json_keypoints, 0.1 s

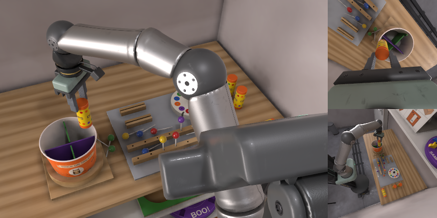R 564 238 259, 0 0 -100, -71 71 0, 38. Camera -118 286 944, 61 -28 -74, -39 -92 3
{"arm": {"points": [564.1, 237.9, 378.9, 584.4, 217.3, 258.9, 543.5, 258.2, 258.9]}}

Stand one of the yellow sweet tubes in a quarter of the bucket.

{"arm": {"points": [567.9, 291.3, 378.9, 586.9, 272.6, 258.9, 549.2, 310.3, 258.9]}}
